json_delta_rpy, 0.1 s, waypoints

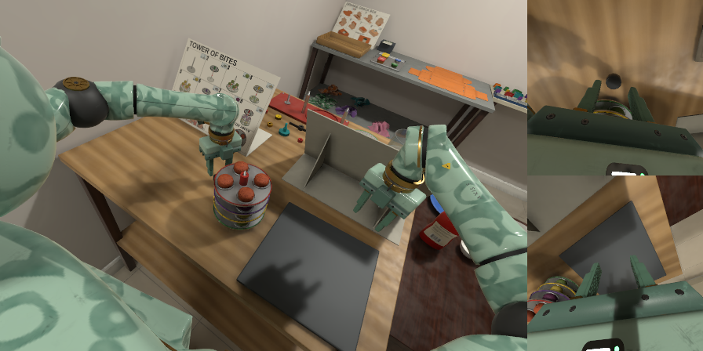R 525 -375 176, 0 1 -100, -51 -86 0, 52. L 600 49 64, 0 1 -100, 81 -59 0, 49. Base. Camera 98 -188 605, 70 13 -70, 34 -93 16

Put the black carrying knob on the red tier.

{"right": {"position": {"x": 0.6, "y": -0.9, "z": -0.6}, "rotation": {"roll": -0.5, "pitch": 0.1, "yaw": 0.2}}, "left": {"position": {"x": -0.2, "y": 0.4, "z": 0.8}}, "base": {"forward": -0.1, "left": -0.1, "turn_left": 0.0}}
